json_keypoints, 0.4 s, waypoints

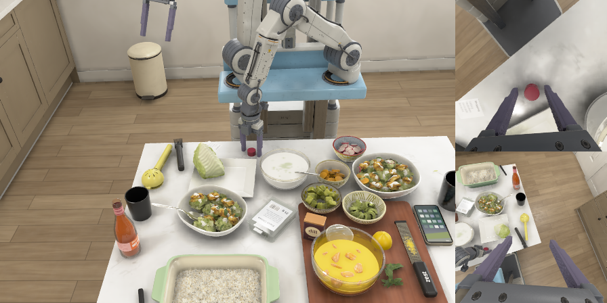R 458 -440 465, 37 -22 -90, -38 -92 7, 80. L 488 -150 14, 0 0 -100, 53 85 0, 56. Camera 1782 -124 1035, -78 -7 -62, -4 100 -6
{"right": {"points": [413.4, -413.1, 573.0, 477.1, -393.5, 461.4, 439.0, -485.7, 468.2]}, "left": {"points": [488.0, -149.9, 134.4, 507.9, -118.0, 14.3, 467.7, -182.5, 14.6]}}

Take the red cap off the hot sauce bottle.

{"right": {"points": [413.3, -413.1, 573.1, 477.0, -393.5, 461.5, 438.9, -485.6, 468.3]}, "left": {"points": [487.5, -150.5, 134.4, 498.8, -132.1, 14.5, 476.6, -168.2, 14.3]}}
